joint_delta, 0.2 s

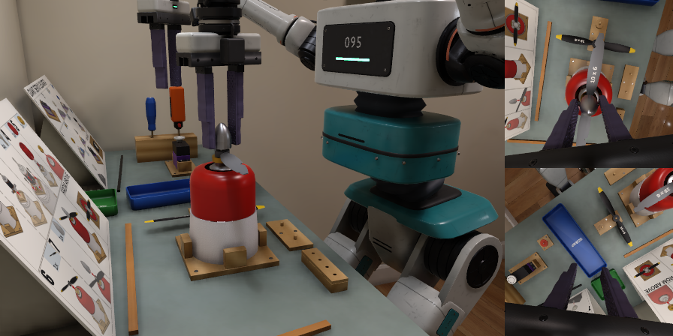R joints 131 43 -112 94 119 -96 96, 450 -235 278, 0 0 -100, 76 65 0, 44. L joints 133 11 -125 89 135 -72 158, 451 45 208, 0 0 -100, -99 -17 0, 39. Torso joints 280. Base. Camera 723 672 360, -45 -85 -28, -89 46 0

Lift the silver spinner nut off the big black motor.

R500500500500500500500500 L481512527500473483396500
